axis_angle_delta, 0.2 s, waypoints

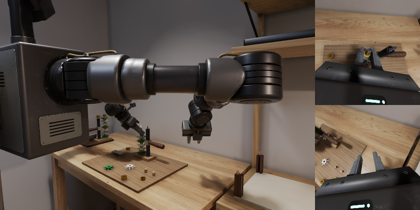R 544 -342 169, 61 36 -71, 50 -86 0, 32. L 606 -9 152, 64 -30 -71, -43 -90 0, 20. Base. Camera -258 -667 418, 84 53 -11, 53 -84 -2

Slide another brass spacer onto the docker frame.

right position: 0.0 0.1 0.0; rotation: 0.49 0.26 0.83 0.3
left position: 0.0 0.0 -0.2; rotation: -0.20 -0.34 -0.92 0.5; gripper: 2.7
base: 0.0 0.0 0.0
